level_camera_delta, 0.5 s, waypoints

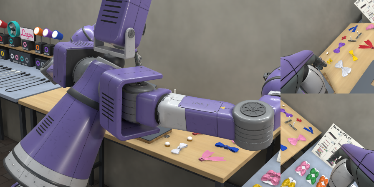R 495 467 1153, 0 100 0, 54 0 84, 72, tips 15 -12 123, 15 105 124, 6 44 75, -10 40 66. L -39 440 1651, 0 100 0, -85 0 -53, 96, tips 15 12 123, 21 -106 124, 4 -106 125, -13 -107 122. Base. Camera 690, 1 32 95, 100 -3 0

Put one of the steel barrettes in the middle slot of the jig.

R500500500500500500499t500500500i500500501m500500500r500500500 L500500500500500500500 B547574571
